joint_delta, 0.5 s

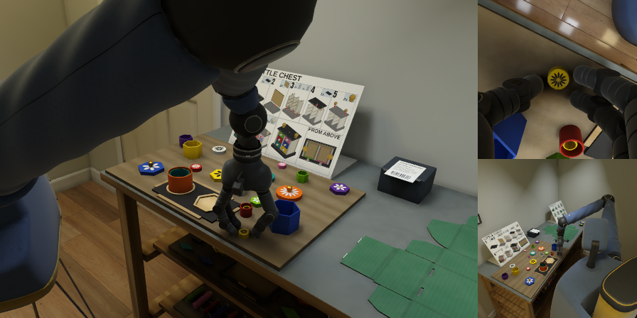R joints 133 41 -126 131 -65 20 34, 583 -210 34, 0 1 -100, -77 64 0, 30, tips 0 -27 176, 15 26 178, -15 25 178. Torso joints 429. Base. Camera 300 -876 545, 33 84 -42, 93 -36 2

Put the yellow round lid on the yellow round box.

R499500500500501500500488t500506500i500493500m500493500 B500500500
